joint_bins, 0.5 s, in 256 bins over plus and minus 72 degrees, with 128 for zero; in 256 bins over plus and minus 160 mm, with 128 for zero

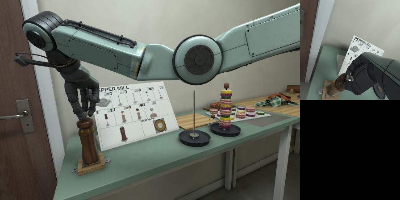R joints -20 67 44 -39 -109 80, 810 135 201, 0 0 -100, 28 -96 0, 18, tips 19 37 149, 31 74 150, 8 73 150, -13 51 67. Torso joints 589. Base. Camera 404 488 325, 40 -90 -19, -92 -39 -6

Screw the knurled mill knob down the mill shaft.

128 128 128 128 128 128 77 128 122 128 128 134 128 128 136 128 128 126 134 128 128 128 128
